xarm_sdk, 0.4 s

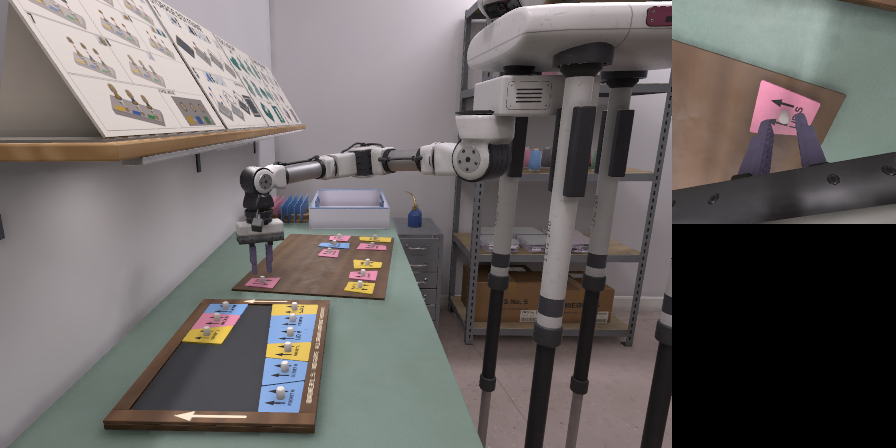R 772 -1 48, 0 0 -100, 93 38 0, 26. Base. Camera 553 1024 410, 3 -97 -23, -100 -3 -1
arm.set_servo_cartesian([771.8, -1.0, 47.6, -179.8, -0.3, 112.1])
arm.set_gripper_position(197)
base.move(0.0, 0.0, 0.0)

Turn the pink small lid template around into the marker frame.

arm.set_servo_cartesian([771.7, -0.9, 37.2, -180.2, 0.4, 112.0])
base.move(-0.1, -0.2, 0.0)
